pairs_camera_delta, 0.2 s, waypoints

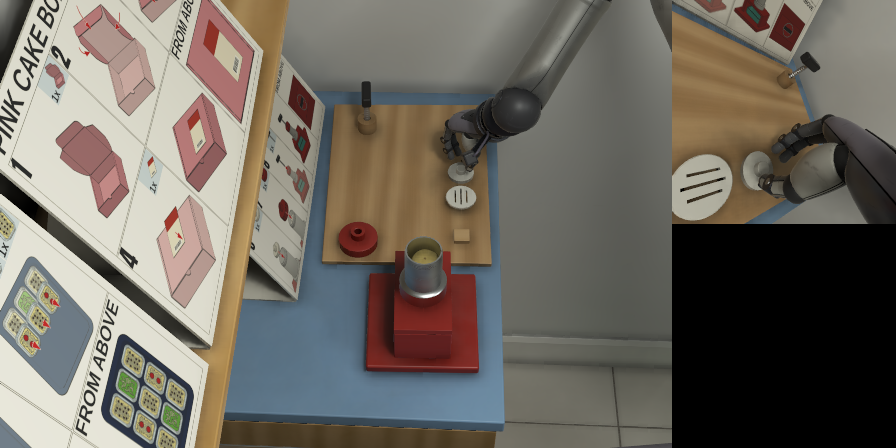R 202 -105 1799, 4 65 76, -57 -61 55, 24, tips 13 21 105, 20 58 106, 5 57 106, -9 34 56. Base. Camera 1352, -4 -65 -76

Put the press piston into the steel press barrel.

position x=+0 y=+11 z=+14 rotation rx=-0.1 ry=+0.0 rz=+0.0 grip=-1 thumb thumb_x=+0 thumb_y=+0 thumb_z=+0 index index_x=+0 index_y=-1 index_z=-1 middle middle_x=+0 middle_y=+0 middle_z=+0 ring ring_x=+0 ring_y=+0 ring_z=+0 | base forward=+0 left=+0 turn_left=+0.0
